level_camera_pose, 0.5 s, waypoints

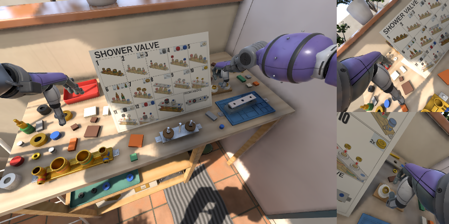R 232 434 520, 0 100 0, -27 0 96, 16, tips 17 24 106, 18 67 108, 7 44 67, -10 41 60. L -285 310 272, 0 100 0, 0 0 -100, 96, tips 15 12 123, 21 -106 124, 4 -106 125, -13 -107 122. Base. Head 0 52. Camera 488, 0 78 62, 100 0 0
R558609380500600500473500596016t500500500i500500500m500500500r500500500 L429578318500600500500500400096t500500500i500500500m500500500r500500500 B500500500 E500500

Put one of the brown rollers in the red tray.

R571607383500600499478500597017i499503500m500500506r500499505 L429577318
